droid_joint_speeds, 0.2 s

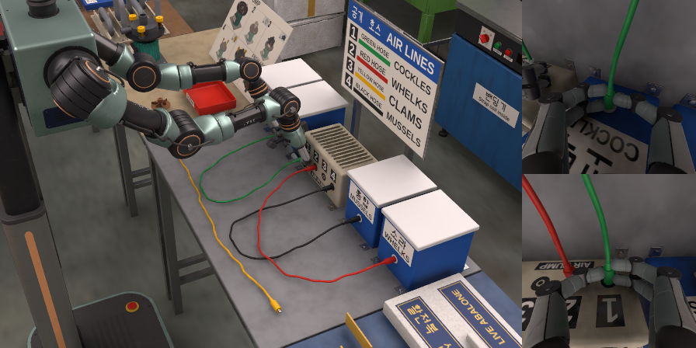R joints 40 -12 52 -10 -76 -85, 680 -118 50, 29 3 -96, -4 100 2, 7, tips 0 -13 130, 12 10 130, -12 11 132. L joints 41 -13 47 12 -69 -83, 681 24 52, 29 -39 -87, 2 91 -40, 7, tips 0 14 130, 12 -9 132, -12 -12 131. Torso joints 821. Base. Camera -72 -1447 1202, 33 71 -62, 91 -42 0

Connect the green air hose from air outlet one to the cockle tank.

[0.00, 0.01, 0.00, 0.01, 0.00, 0.00, 1.00, 0.000, -0.055, 0.033, 0.000, 0.052, 0.021, 0.000, 0.055, 0.029, 0.03, 0.00, -0.05, 0.00, 0.02, 0.00, 1.00, 0.000, 0.046, 0.020, 0.000, -0.045, 0.015, 0.000, -0.044, 0.016, 0.000, -0.002, 0.000, 0.00]
